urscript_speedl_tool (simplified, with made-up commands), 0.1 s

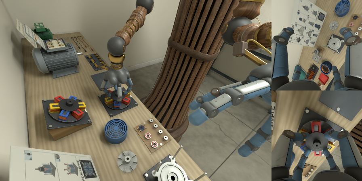R -63 526 548, 1 100 0, 96 0 27, 75, tips 0 -47 179, 47 0 179, 1 47 179, -46 0 178. L 207 235 134, -57 77 -28, -19 20 96, 195, tips 0 110 179, 110 0 179, 0 -110 179, -110 0 179. Base. Camera 590, 6 67 74, 100 -8 0

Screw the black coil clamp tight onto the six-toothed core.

right: speedl(in_tool([-0.001, 0.004, 0.000, -0.02, -0.04, 1.14]), a=5)
right: rq_move(181)
right: set_thumb([0.000, 0.012, 0.000])
right: set_index([0.000, 0.000, 0.000])
right: set_middle([0.000, -0.010, 0.000])
right: set_ring([0.015, 0.000, 0.000])
left: speedl(in_tool([0.000, 0.000, 0.000, 0.00, 0.00, 0.00]), a=5)
left: rq_move(0)
left: set_thumb([0.000, 0.000, 0.000])
left: set_index([0.000, 0.000, 0.000])
left: set_middle([0.000, 0.000, 0.000])
left: set_ring([0.000, 0.000, 0.000])
set_base([0.000, 0.000, 0.00])
